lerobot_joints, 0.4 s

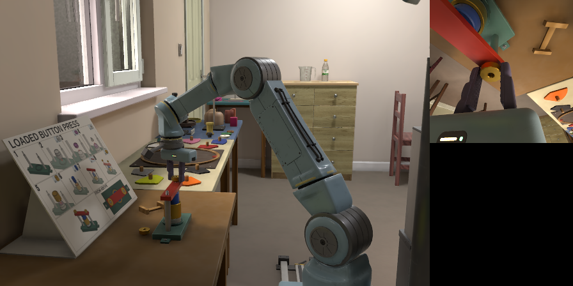R joints 39 31 3 86 -23 75 58, 499 -326 140, 0 0 -100, 91 -42 0, 29. Torso joints 460. Camera 216 930 491, 12 -97 -19, -99 -12 -1
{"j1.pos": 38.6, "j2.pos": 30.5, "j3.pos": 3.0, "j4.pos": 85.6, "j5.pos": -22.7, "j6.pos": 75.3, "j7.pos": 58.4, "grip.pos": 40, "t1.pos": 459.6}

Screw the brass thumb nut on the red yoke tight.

{"j1.pos": 32.0, "j2.pos": 30.3, "j3.pos": -9.2, "j4.pos": 86.2, "j5.pos": -15.8, "j6.pos": 75.2, "j7.pos": 104.4, "grip.pos": 31, "t1.pos": 459.4}
